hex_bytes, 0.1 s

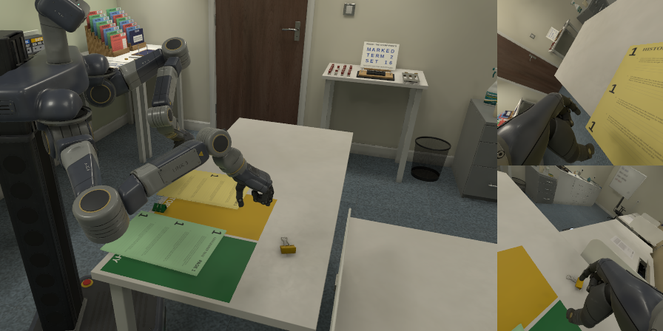R 33 585 932, -2 99 14, 99 1 11, 38, tips 15 10 124, 15 83 125, 7 44 75, -10 40 66, -21 39 60. L -227 645 1332, -16 97 18, -59 5 -81, 40, tips 15 -9 124, 15 -84 125, 6 -44 74, -10 -41 66, -21 -39 60. Base. Camera 1490, 1 45 89, 100 -3 0

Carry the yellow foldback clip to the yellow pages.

79C8FC88480479E814997800800800800800800800800800800800800800800800800800800800800800955800800800800800800800800800800800800800800800800800800
